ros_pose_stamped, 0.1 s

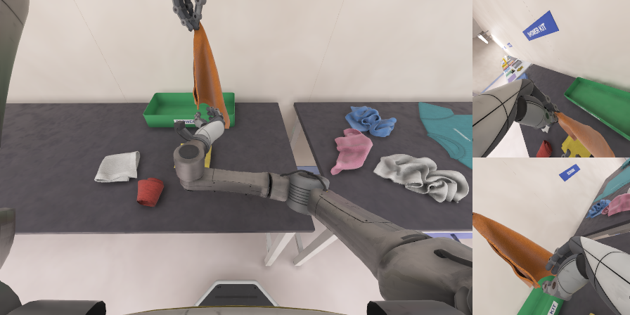R 663 114 236, 89 43 -14, 44 -90 0, 22, tips 15 32 134, 24 70 135, 7 70 135, -12 71 131. L 739 115 478, 1 0 -100, -34 -94 0, 0, tips 19 -51 134, 28 -59 137, 7 -46 131, -11 -51 131. Base. Head 0 49. Camera 135 0 605, 66 0 -75, 0 -100 0
right_pose: {position: {x: 0.6634, y: 0.1138, z: 0.2363}, orientation: {x: -0.734, y: -0.168, z: -0.641, w: 0.147}}
right_gripper: {position: 0.0217}
right_thumb: {thumb_x: 0.0155, thumb_y: 0.0317, thumb_z: 0.1341}
right_index: {index_x: 0.0243, index_y: 0.0695, index_z: 0.1350}
right_middle: {middle_x: 0.0066, middle_y: 0.0698, middle_z: 0.1351}
right_ring: {ring_x: -0.0117, ring_y: 0.0707, ring_z: 0.1308}
left_pose: {position: {x: 0.7390, y: 0.1147, z: 0.4781}, orientation: {x: -0.985, y: 0.173, z: -0.004, w: 0.001}}
left_gripper: {position: 0.0000}
left_thumb: {thumb_x: 0.0185, thumb_y: -0.0506, thumb_z: 0.1340}
left_index: {index_x: 0.0279, index_y: -0.0586, index_z: 0.1370}
left_middle: {middle_x: 0.0066, middle_y: -0.0463, middle_z: 0.1312}
left_ring: {ring_x: -0.0113, ring_y: -0.0514, ring_z: 0.1312}
base: {forward: 0.0000, left: 0.0000, turn_left: 0.000}
head: {pan: 0.001, tilt: 0.850}

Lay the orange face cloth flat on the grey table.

right_pose: {position: {x: 0.6695, y: 0.1201, z: 0.2353}, orientation: {x: -0.734, y: -0.169, z: -0.641, w: 0.147}}
right_gripper: {position: 0.0220}
right_thumb: {thumb_x: 0.0153, thumb_y: 0.0315, thumb_z: 0.1341}
right_middle: {middle_x: 0.0066, middle_y: 0.0701, middle_z: 0.1351}
left_pose: {position: {x: 0.7390, y: 0.1146, z: 0.4782}, orientation: {x: -0.985, y: 0.172, z: -0.005, w: 0.002}}
left_thumb: {thumb_x: 0.0244, thumb_y: -0.0905, thumb_z: 0.1099}
left_index: {index_x: 0.0179, index_y: -0.0285, index_z: 0.1220}
left_middle: {middle_x: 0.0058, middle_y: -0.0427, middle_z: 0.1292}
left_ring: {ring_x: -0.0113, ring_y: -0.0515, ring_z: 0.1313}
base: {forward: -0.0001, left: 0.0001, turn_left: 0.000}
head: {pan: 0.002, tilt: 0.849}
